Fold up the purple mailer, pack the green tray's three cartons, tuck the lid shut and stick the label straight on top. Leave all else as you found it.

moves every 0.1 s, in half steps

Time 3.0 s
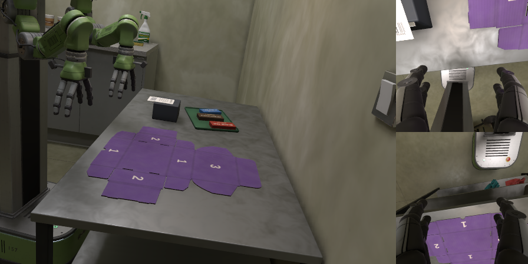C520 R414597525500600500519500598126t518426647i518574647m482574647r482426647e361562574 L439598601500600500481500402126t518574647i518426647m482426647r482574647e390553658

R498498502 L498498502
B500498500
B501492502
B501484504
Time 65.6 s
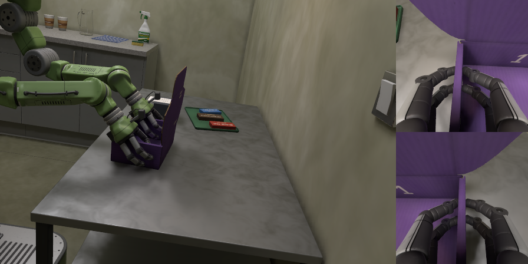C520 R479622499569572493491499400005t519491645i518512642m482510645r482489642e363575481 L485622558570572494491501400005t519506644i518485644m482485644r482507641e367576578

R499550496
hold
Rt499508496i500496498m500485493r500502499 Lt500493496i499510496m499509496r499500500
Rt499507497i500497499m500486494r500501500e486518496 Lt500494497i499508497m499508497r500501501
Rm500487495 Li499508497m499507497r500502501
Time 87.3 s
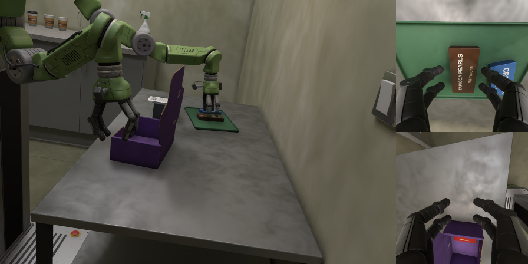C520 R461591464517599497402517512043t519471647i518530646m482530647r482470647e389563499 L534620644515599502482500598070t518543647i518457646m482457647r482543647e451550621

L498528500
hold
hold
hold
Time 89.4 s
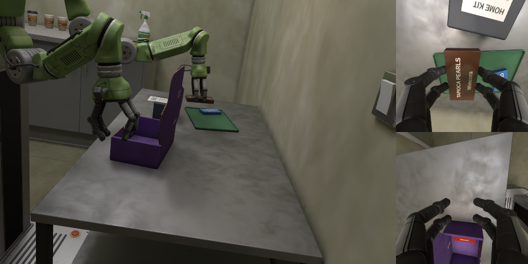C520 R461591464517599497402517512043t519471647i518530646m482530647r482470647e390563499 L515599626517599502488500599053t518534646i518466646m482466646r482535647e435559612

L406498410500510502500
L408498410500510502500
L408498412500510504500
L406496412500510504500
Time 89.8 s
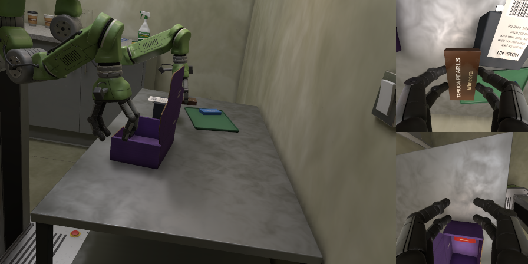C520 R461591464517599497402517512043t519471647i518530646m482530647r482470647e390563499 L497599607516599501495499600052t518534646i518466646m482466646r482535647e417566604

L408496410498510502500
L415498403498510502500
L426498396500510502500
L446500386500510502500
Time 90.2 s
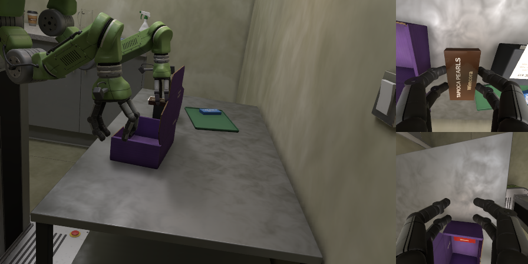C520 R461591464517599497402517512043t519471647i518530646m482530647r482470647e390563499 L480598586517599500502499600052t518534646i518466646m482466646r482535647e402569600

L462500380498510502500
L477500374498510502500
L486500373500510502500
L488500372500510502500
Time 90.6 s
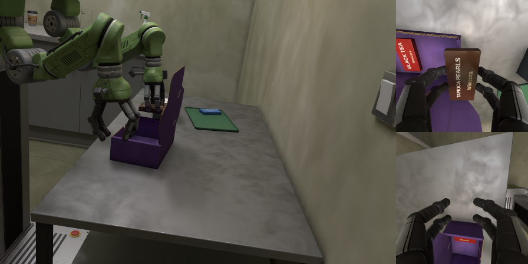C520 R461591464517599497402517512043t519471647i518530646m482530647r482470647e390563499 L476598560516599500509499600052t518534646i518466646m482466646r482535647e403569594

L489498378498510500500
L490498400498508500500
L493498429498506500500
L495498461
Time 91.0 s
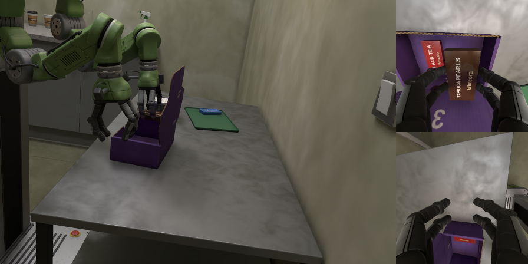C520 R461591464517599497402517512043t519471647i518530646m482530647r482470647e390563499 L475598541516599499514499599052t518534646i518466646m482466646r482535646e409568586

L496500485
hold
L498498502498502500500
hold
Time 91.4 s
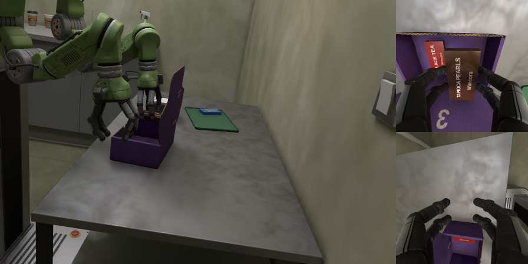C520 R461591464517599497402517512043t519471647i518530646m482530647r482470647e390563499 L475598540516599498515500599052t518534646i518466646m482466646r482535646e409568585

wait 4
L500498504
hold
hold
hold
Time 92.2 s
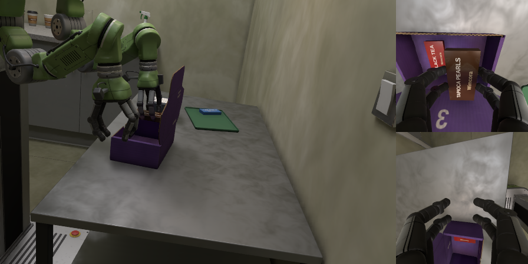C520 R461591464517599497402517512043t519471647i518530646m482530647r482470647e390563499 L475598541516599498515500599052t518534646i518466646m482466646r482535646e409568585

L498514502
L498532502
L498550502
L500558502
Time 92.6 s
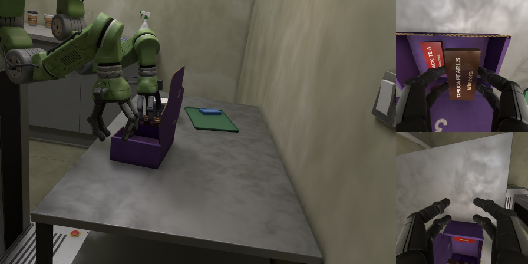C520 R461591464517599497402517512043t519471647i518530646m482530647r482470647e390563499 L475605541516599498515500599052t518534646i518466646m482466646r482535646e408571586

L500564502
L500564500
L498564500
L498558502
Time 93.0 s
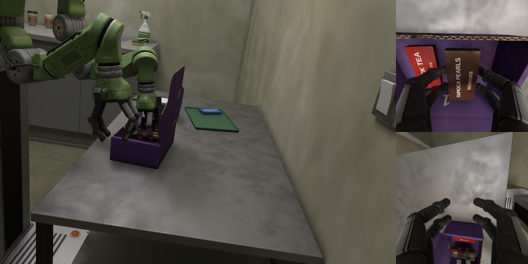C520 R461591464517599497402517512043t519471647i518530646m482530647r482470647e390563499 L475618541515599498515500599052t518534646i518466646m482466646r482535646e406576587

L498538502
L498516502
L498502502
L498500502
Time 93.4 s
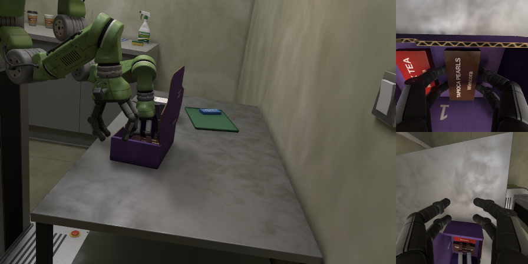C520 R461591464517599497402517512043t519471647i518530646m482530647r482470647e390563499 L475624541516599498515500599052t518534646i518466646m482466646r482535647e405578588

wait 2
Lt500495499i500507499m500506499r500493499
Lt500499500i500500501m500501500r500499500
Lt500501500i500499500m500499500r500501500
Lt500502500i500499500m500499500r500502500
Lt500502500i500498500m500498500r500502500
Lt500503500i500498500m500497500r500502500
Lt500504500i500496500m500495500r500504500
Lr500503500
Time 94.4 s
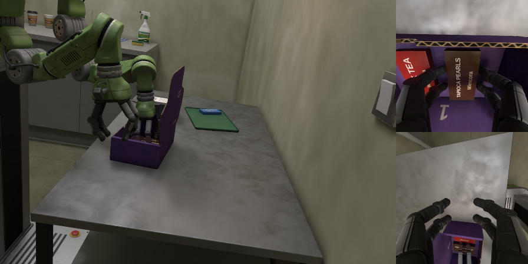C520 R461591464517599497402517512043t519471647i518530646m482530647r482470647e390563499 L475624541516599498515500599061t518539647i518462647m482462647r482539647e405578588

hold
hold
L498484502
L498458502
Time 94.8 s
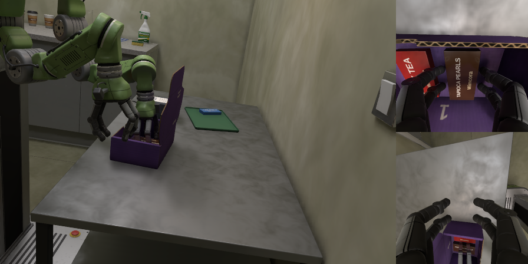C520 R461591464517599497402517512043t519471647i518530646m482530647r482470647e390563499 L475623541516599498515500599065t518540647i518460647m482459646r482540647e405577588

L498424502
L498392502
L500384520500496500500
L504402553500492500500
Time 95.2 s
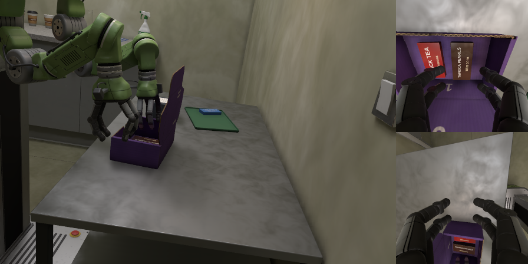C520 R461591464517599497402517512043t519471647i518530646m482530647r482470647e390563499 L475603542516599497514500599065t518541647i518460647m482459646r482540647e408571586

L505440589502490500500
L506478618502486500500
L508500634502484500500
Re500502500 L509508638502484500500e466496544
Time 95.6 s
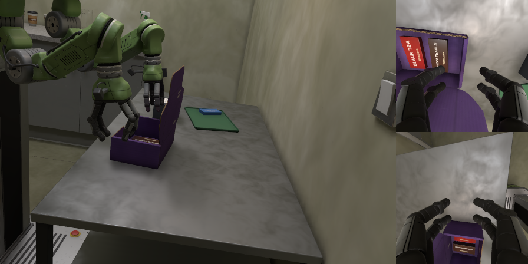C520 R461591464517599497402517512043t519471647i518530646m482530647r482470647e390563499 L477596564517599499505500600065t518541647i518460647m482459646r482540647e404569594

L513510635502484498500e475496537
L524512634502482498500e491502527
L536514629502482498500e515506522
L553512624502484498500e534500518
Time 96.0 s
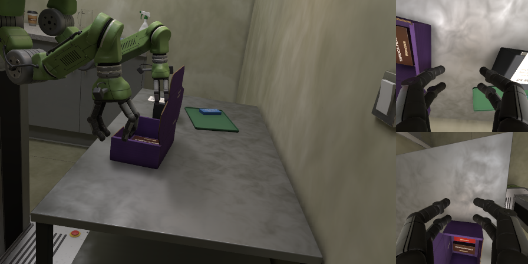C520 R461591464517598497402517512043t519471647i518530646m482530647r482470647e390563499 L482598591517598501493500600065t518541647i518460647m482459646r482540647e402569600

L566514617502484498500
L572514614502484498500
L575512612502484496500
L575512612502484496500
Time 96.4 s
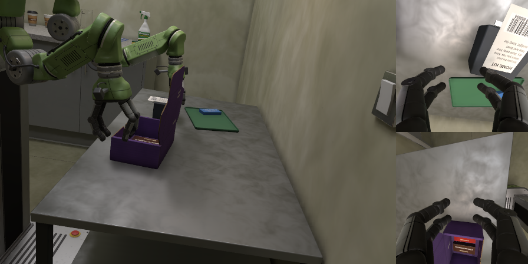C520 R461591464517599497402517512043t519471647i518530646m482530647r482470647e390563499 L497602615517598503482500598065t518541647i518460647m482459646r482540647e414568606

L575512612502482496500
L575512612502482496500
L577512612502484496500
L577512612500484496500
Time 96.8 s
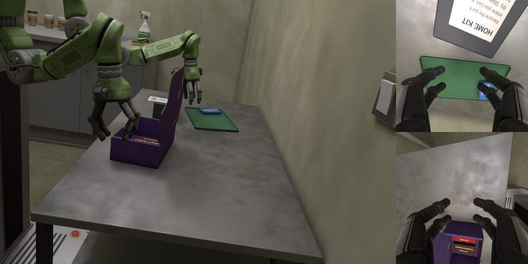C520 R461591464517598497402517512043t519471647i518530646m482530647r482470647e390563499 L513605638518598506470499595065t518541647i518460647m482459646r482540647e430564615

L577510610501484494500
L577510610503484494500
L567508597502486496500
L549506575500488496500
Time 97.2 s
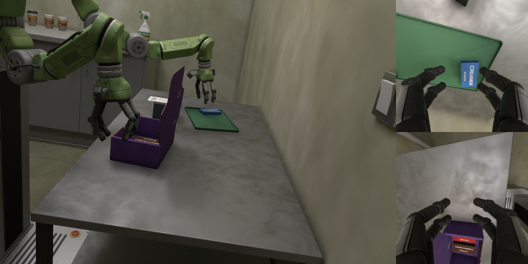C520 R461591464517598497402517512043t519471647i518530646m482530647r482470647e390563499 L528607661518598508460500592065t518541647i518460647m482459646r482540647e445552627

L530502548500492496500
L513500522
L503498506
hold
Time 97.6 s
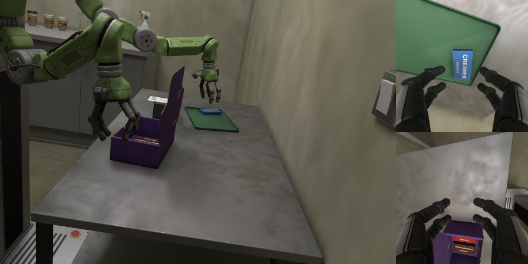C520 R461591464517599497402517512043t519471647i518530646m482530647r482470647e390563499 L533608667519598509457500590065t518541647i518460647m482459646r482540647e450547631

hold
L498498498
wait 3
L497496496
hold
